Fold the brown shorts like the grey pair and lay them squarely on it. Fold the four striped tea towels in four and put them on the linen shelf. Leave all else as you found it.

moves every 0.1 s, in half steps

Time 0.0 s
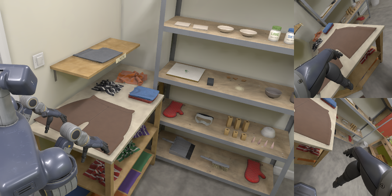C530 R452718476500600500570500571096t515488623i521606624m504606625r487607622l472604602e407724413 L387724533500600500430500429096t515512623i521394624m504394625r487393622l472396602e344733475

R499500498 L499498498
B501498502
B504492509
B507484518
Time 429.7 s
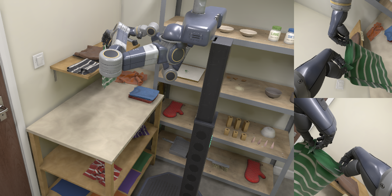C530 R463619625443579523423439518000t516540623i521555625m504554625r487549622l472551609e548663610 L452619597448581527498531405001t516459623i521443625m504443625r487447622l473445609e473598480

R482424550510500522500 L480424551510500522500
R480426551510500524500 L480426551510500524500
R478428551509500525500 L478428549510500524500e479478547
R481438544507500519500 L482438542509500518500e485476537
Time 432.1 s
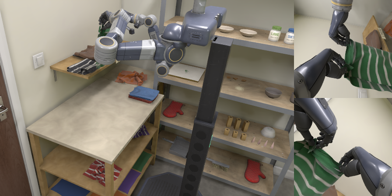C530 R455598640428562530438422512000t516540623i521555625m504554625r487549622l472551609e537657614 L445598612432565534490538408001t516459623i521443625m504443625r487447622l473445609e466590494

hold
hold
hold
hold
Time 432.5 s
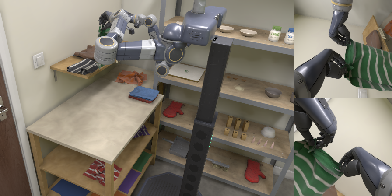C530 R455598640428562530438422512000t516540623i521555625m504554625r487549622l472551609e537657614 L445598612432565534490538408001t516459623i521443625m504443625r487447622l473445609e466590494

hold
hold
hold
hold
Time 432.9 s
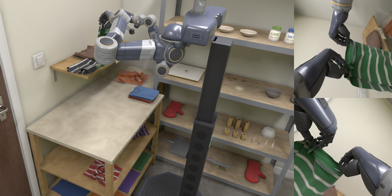C530 R455598640428562530438422512000t516540623i521555625m504554625r487549622l472551609e537657614 L445598612432565534490538408001t516459623i521443625m504443625r487447622l473445609e466590494

hold
hold
hold
hold
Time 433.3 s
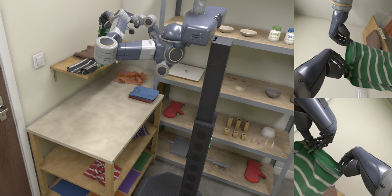C530 R455598640428562530438422512000t516540623i521555625m504554625r487549622l472551609e537657614 L445598612432565534490538408001t516459623i521443625m504443625r487447622l473445609e466590494

hold
hold
hold
hold
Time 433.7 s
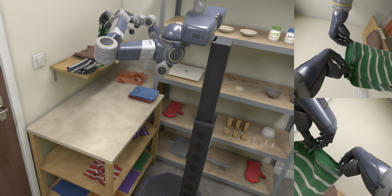C530 R455598640428562530438422512000t516540623i521555625m504554625r487549622l472551609e537657614 L445598612432565534490538408001t516459623i521443625m504443625r487447622l473445609e466590494

hold
R499488502 L499500504502500501500
R493476506501500502500 L492500510
R487466512 L486500516502498501500
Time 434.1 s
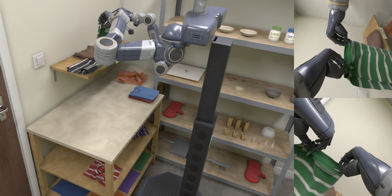C530 R454595641427562530439422512000t516540623i521555625m504554625r487549622l472551609e534656614 L443598613432564535490539409001t516459623i521443625m504443625r487447622l473445609e466591495

R481464515501500502500 L478498520502498501500
R479468516501500504500 L475498523503498503500
R477476516501500504500 L475498523503498503500
R475486517501500504500 L475500521502498501500
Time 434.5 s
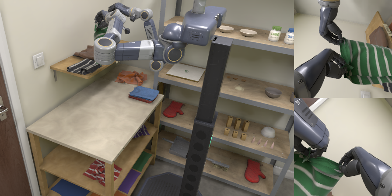C530 R448588644426560530440421511000t516540623i521555625m504554625r487549622l472551609e527650616 L437598618430562535491541409001t516459623i521443625m504443625r487447622l473445609e464593500

R474494517 L470500520
R472498518 L468502521502500501500e496496516
R472498518 L468504519e496496518
R477498514 L471502516
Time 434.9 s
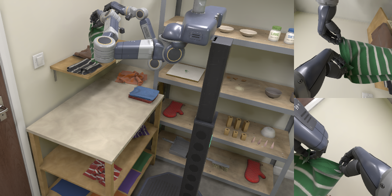C530 R441588648426560530440420511000t516540623i521555625m504554625r487549622l472551609e525648617 L429599622430562535491542410001t516459623i521443625m504443625r487447622l473445609e464592504

R484498510 L480502511
R493498506 L493502506
hold
L504498499
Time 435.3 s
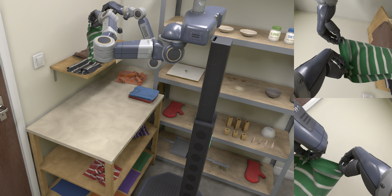C530 R439588649426560530441420511000t516540623i521555625m504554625r487549622l472551609e524647618 L427600624430562535491542410001t516459623i521443625m504443625r487447622l473445609e463593505

R506498498
hold
hold
hold
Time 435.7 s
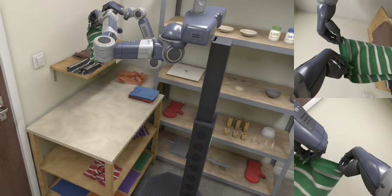C530 R439588649426560531441420511000t516540623i521555625m504554625r487549622l472551609e524647618 L427599624430562535491542410001t516459623i521443625m504443625r487447622l473445609e463593505

R504498499
L504498499
hold
hold
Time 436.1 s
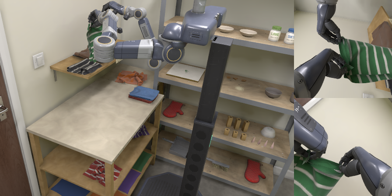C530 R439588649426560531441420511000t516540623i521555625m504554625r487549622l472551609e524647618 L427599624430562535491542410001t516459623i521443625m504443625r487447622l473445609e463593505

hold
hold
hold
hold
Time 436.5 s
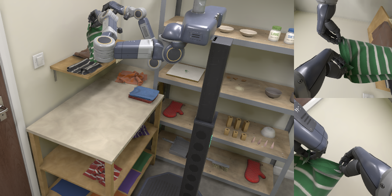C530 R439588649426560531441420511000t516540623i521555625m504554625r487549622l472551609e524647618 L427599624430562535491542410001t516459623i521443625m504443625r487447622l473445609e463593505

hold
hold
hold
hold
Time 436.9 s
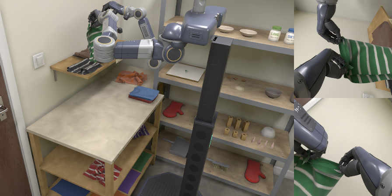C530 R439588649426560531441420511000t516540623i521555625m504554625r487549622l472551609e524647618 L427599624430562535491542410001t516459623i521443625m504443625r487447622l473445609e463593505

hold
R504502491 L503500489
R503508481 L505504478
R501516471 L505508470
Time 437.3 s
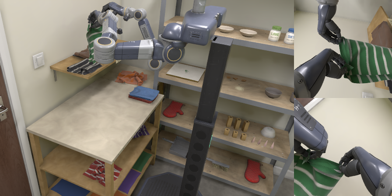C530 R439590647426559531441420511000t516540623i521555625m504554625r487549622l472551609e525648617 L427600621430562535491542410001t516459623i521443625m504443625r487447622l473445609e464593503

R498522469 L502514467
R496526478 L498520476
R496528491 L495524489499500498500
R490534503499500498500 L490530503498500499500
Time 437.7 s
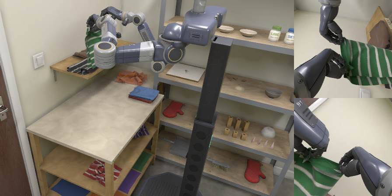C530 R437596642426560531441420511000t516540623i521555625m504554625r487549622l472551609e529652615 L426605616430562535491542410001t516459623i521443625m504443625r487447622l473445609e465596498

R484536510 L486536508498500499500
R481532513499500498500 L482534509
R480528511 L480526509499500498500
R478522510499500498500 L478520510
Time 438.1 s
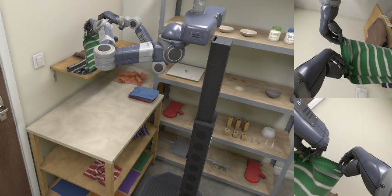C530 R432603645427561530439422511000t516540623i521555625m504554625r487549622l472551609e532654615 L421612618431564535492541409001t516459623i521443625m504443625r487447622l473445609e465600500

R474518513 L476516512e494492518
R471514516 L473514515499500498500
R470514518 L472512518
R470516518498500499500 L472512518
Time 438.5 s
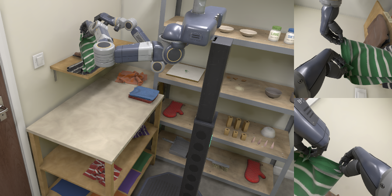C530 R425607648427562530438422512000t516540623i521555625m504554625r487549622l472551609e530653617 L414616622432564535493541409001t516459623i521443625m504443625r487447622l473445609e464598504

R472516518 L474514517
R475516517 L473516515499500498500
R475518515499500498500 L475516515
R475520515 L477516514
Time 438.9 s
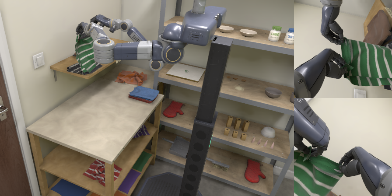C530 R418611652428563529437423512000t516540623i521555625m504554625r487549622l472551609e528651618 L407620625432565534493541409001t516459623i521443625m504443625r487447622l473445609e463596509

R477520514 L479516514
R483516513 L484514510498500499500
R488510511500500500500 L492508508
L499504504
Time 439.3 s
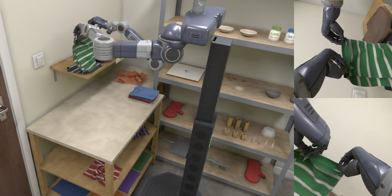C530 R414615655429564529437423512000t516540623i521555625m504554625r487549622l472551609e527650620 L403622628433566534493540408001t516459623i521443625m504443625r487447622l473445609e462595513

R502500499
L506498498
hold
hold
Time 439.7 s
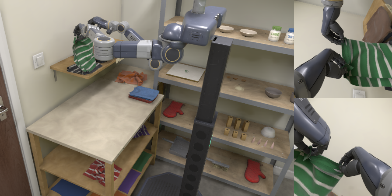C530 R414615654428563529437423512000t516540623i521555625m504554625r487549622l472551609e527650620 L403622627433566534493540408001t516459623i521443625m504443625r487447622l473445609e462595513

hold
hold
hold
hold
R510484497 L512486497
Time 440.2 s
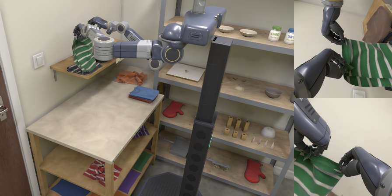C530 R414615654429564529437423513000t516540623i521555625m504554625r487549622l472551609e527650620 L403622628433566534493540408001t516459623i521443625m504443625r487447622l473445609e462595513

R517472494 L519474493
R526458487 L526462489502500501500
R535452483501500502500 L533454485
R539452482e493494487 L539454482501498502500e503480479
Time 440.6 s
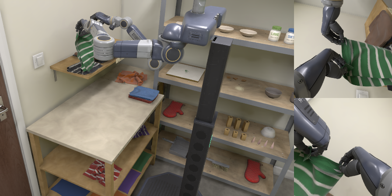C530 R420606651428563529438423512000t516540623i521555625m504554625r487549622l472551609e526649619 L408614625432565534493541409001t516459623i521443625m504443625r487447622l473445609e463593509

R541456483 L541458483
R543462483501500502500 L543464484501500502500
R547468482 L543468483
R551472481 L547470482
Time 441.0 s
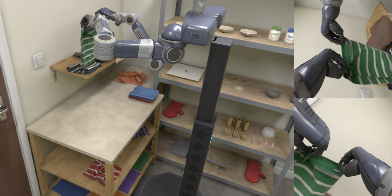C530 R429598647427562530438422512000t516540623i521555625m504554625r487549622l472551609e526649617 L417606621432564534493541409001t516459623i521443625m504443625r487447622l473445609e464590504

R555472479502500501500 L551474481501500502500
R557478479 L553480480
R556486477 L553486480
R558498477 L555498479e507502478
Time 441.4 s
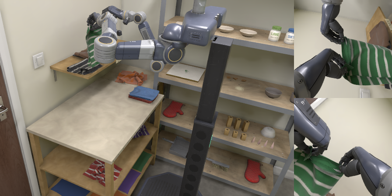C530 R441594642427561530439421511000t516540623i521555625m504554625r487549622l472551609e528651615 L428602616431563535492541409001t516459623i521443625m504443625r487447622l473445609e465591498

R558510477 L555510479e507510478
R555524479499500498500 L551522481e505522480
R547534482 L543530484499500498500
R530542490497500497500 L527540491497500497500
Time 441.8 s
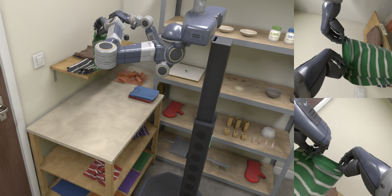C530 R451600638427562530438422512000t516540623i521555625m504554625r487549622l472551609e537657613 L438608612432564535493541409001t516459623i521443625m504443625r487447622l473445609e466595494

R515546496 L510544497497500497500
R506542498499500498500 L502540501
R502534501499500498500 L501532502499500498500
R502520501 L502518499
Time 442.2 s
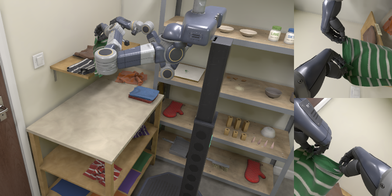C530 R452609637428563529437423512000t516540623i521555625m504554625r487549622l472551609e545662613 L438616612433566534494540409001t516459623i521443625m504443625r487447622l473445609e467602493

hold
hold
hold
L504498501
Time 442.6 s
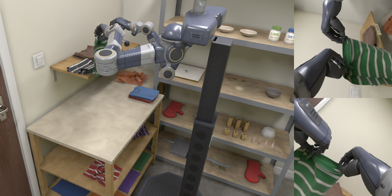C530 R452609637428563529437423512000t516540623i521555625m504554625r487549622l472551609e546662613 L438616612433566534494540409001t516459623i521443625m504443625r487447622l473445609e467602493

hold
hold
hold
hold
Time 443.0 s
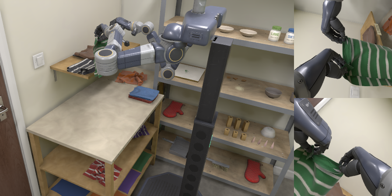C530 R452609637429564529437423513000t516540623i521555625m504554625r487549622l472551609e546662613 L438616612433566534494540409001t516459623i521443625m504443625r487447622l473445609e467602493

hold
hold
R495500503 L495502503
R486502508 L487504507
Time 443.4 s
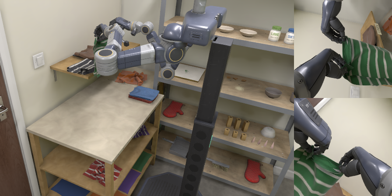C530 R451609638429564529437423512000t516540623i521555625m504554625r487549622l472551609e546662613 L437617612433566534494540409001t516459623i521443625m504443625r487447622l473445609e467602493

R474506513 L478508512
R467506517 L471510514
R464506520 L469508516
R464504520 L469506516
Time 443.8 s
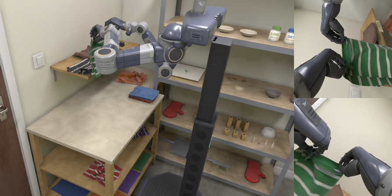C530 R443611642429564529437424513000t516540623i521555625m504554625r487549622l472551609e542661614 L430619616433566534494540409001t516459623i521443625m504443625r487447622l473445609e466602496

R465502517 L469502516
R465500517 L469500516
R465500517 L469500514
R465500517 L469500516
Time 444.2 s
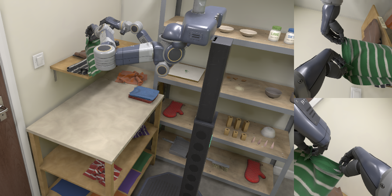C530 R434611645429564529437423512000t516540623i521555625m504554625r487549622l472551609e537658616 L422619619433566534494540409001t516459623i521443625m504443625r487447622l473445609e465600500

R465500517 L467500517
R465500517 L467500517e492470525
R465500517e474482503 L467500517e494470524
R463500518 L467500517e493478527
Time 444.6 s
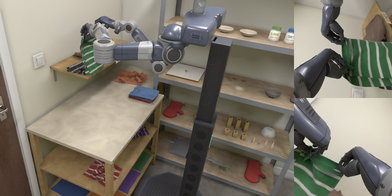C530 R425612650429564529437424513000t516540623i521555625m504554625r487549622l472551609e532655617 L414620623433566534494540409001t516459623i521443625m504443625r487447622l473445609e463595505

R465504517 L469502516e495480530
R468508519 L469506516e495478535
R466506519 L467504517e497472534
R465506517 L469504516e497472536
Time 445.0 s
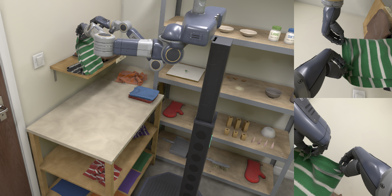C530 R417614654429564529437424513000t516540623i521555625m504554625r487549622l472551609e528651619 L406621627433566534494540409001t516459623i521443625m504443625r487447622l473445609e462590511

R474506513 L477504514e498480532
R484506508 L486504508e500482523
R493502504 L495500503e500486516
R502498499 Le500496508
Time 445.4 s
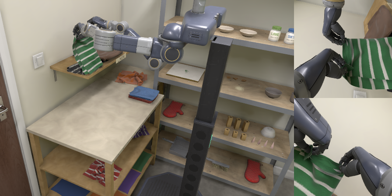C530 R413615656429564529437423513000t516540623i521555625m504554625r487549622l472551609e526649620 L402622629433566534493540409001t516459623i521443625m504443625r487447622l473445609e462586515

hold
hold
hold
hold
L508500500
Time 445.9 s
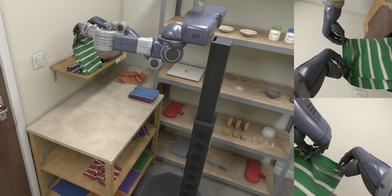C530 R413615655429564529437423512000t516540623i521555625m504554625r487549622l472551609e526649620 L402622629433566534493540409001t516459623i521443625m504443625r487447622l473445609e462586516

hold
hold
L508498498
hold
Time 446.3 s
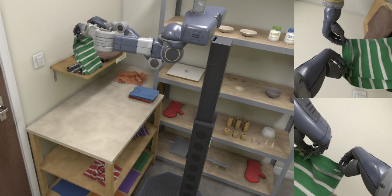C530 R413615655429563529437423512000t516540623i521555625m504554625r487549622l472551609e526649620 L402622628433566534494540409001t516459623i521443625m504443625r487447622l473445609e462587515

hold
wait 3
R495504505 L499504504e499502513
R486510510 L490510511e498508523
R477518516 L481516515e496524532
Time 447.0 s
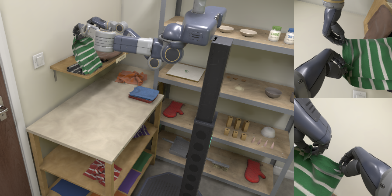C530 R411616656429563529437423512000t516540623i521555625m504554625r487549622l472551609e525648620 L401623630433566534493540409001t516459623i521443625m504443625r487447622l473445609e462587517

R472526520 L474522519e498544532
R470528520 L474526519e498558538
R474528519500500500500 L475528517e503560534
R477534514 L477532514
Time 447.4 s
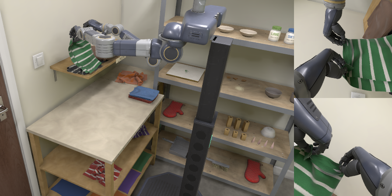C530 R404623661429564529437424512000t516540623i521555625m504554625r487549622l472551609e523646623 L394629634433566534494540409001t516459623i521443625m504443625r487447622l473445609e462597524

R477534514 L478530512500500500500
R477534514499500498500 L480530511
R478538512 L480534511498500499500
R480540511 L482536511
